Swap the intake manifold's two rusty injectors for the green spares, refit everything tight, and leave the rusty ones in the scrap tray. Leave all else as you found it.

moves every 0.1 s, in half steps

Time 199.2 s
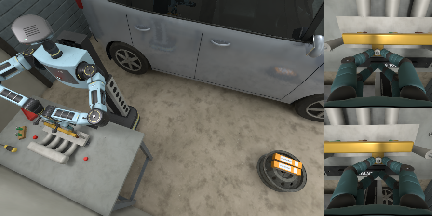C562 R288754362500600500406500535011t518488631i519515632m481508631r481494631e224677397 L323754350500600500406500534011t519512631i519485631m481492632r481506632e399697339

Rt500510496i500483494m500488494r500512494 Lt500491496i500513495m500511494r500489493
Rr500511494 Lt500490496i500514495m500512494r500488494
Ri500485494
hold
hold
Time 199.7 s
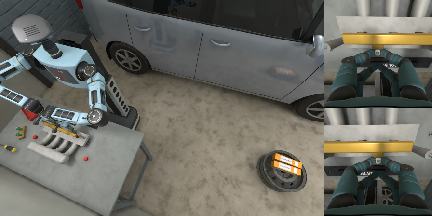C562 R288754362500600500406500535009t518488631i519513631m481507631r481495630e224677397 L323754350500600500406500534009t519511631i519486631m481494630r481505630e399697339

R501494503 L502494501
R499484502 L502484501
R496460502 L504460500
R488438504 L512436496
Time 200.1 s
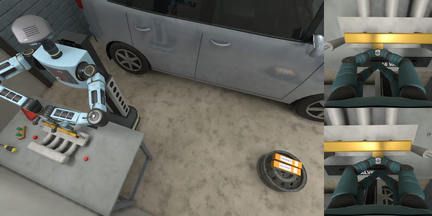C562 R288752362500600500406500534009t518488631i519513631m481507631r481495630e223676397 L324752349500600500406500535009t519511631i519486631m481494630r481505630e399696339

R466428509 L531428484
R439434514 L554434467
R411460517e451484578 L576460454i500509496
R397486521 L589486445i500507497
